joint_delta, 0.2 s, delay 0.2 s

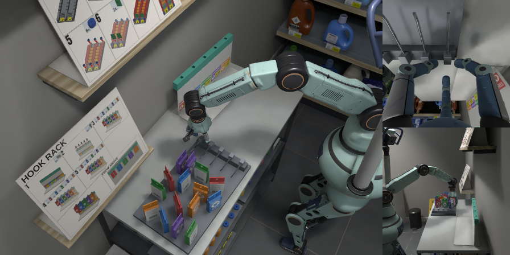R joints -30 52 66 -15 67 72, 542 257 936, -3 -24 -97, 82 -56 12, 38, tips 0 -27 146, 23 14 147, -24 13 147. Torso joints 307. Base. Camera 107 1094 2184, 31 -53 -79, -86 -50 0

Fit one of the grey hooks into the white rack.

R504520498498481502501t500500500i500500500m500500500 B500500500
